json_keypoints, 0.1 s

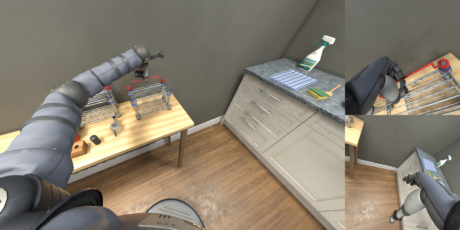R 330 -450 321, 0 0 -100, 99 14 0, 96, tips 15 -12 123, 21 106 124, 4 106 125, -13 107 122, -28 104 102. L 704 333 193, 2 0 -100, -73 -68 -1, 0, tips 18 -36 106, 19 -53 108, 7 -45 64, -10 -42 58, -22 -41 52. Camera 127 19 576, 66 16 -74, 24 -97 0
{"right": {"points": [330.1, -449.9, 441.1, 273.0, -457.8, 320.9, 387.8, -441.2, 321.3], "thumb": [15.0, -12.0, 123.1], "index": [21.1, 105.7, 124.2], "middle": [4.0, 106.3, 125.3], "ring": [-12.5, 106.7, 121.6], "little": [-28.1, 104.4, 102.2]}, "left": {"points": [702.2, 333.3, 313.1, 697.1, 326.5, 192.9, 711.7, 340.1, 193.2], "thumb": [17.9, -36.1, 105.6], "index": [19.0, -52.8, 107.8], "middle": [6.6, -44.7, 64.2], "ring": [-10.5, -41.7, 57.7], "little": [-21.8, -41.3, 52.4]}}

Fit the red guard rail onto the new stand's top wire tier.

{"right": {"points": [329.9, -450.1, 441.1, 272.9, -457.9, 320.9, 387.7, -441.4, 321.3]}, "left": {"points": [702.1, 333.3, 304.6, 696.9, 326.3, 184.5, 711.8, 340.2, 184.8], "thumb": [17.9, -38.1, 105.1], "index": [19.5, -50.8, 107.3], "middle": [6.6, -44.8, 64.2], "ring": [-10.7, -41.9, 57.4], "little": [-21.1, -40.5, 52.2]}}
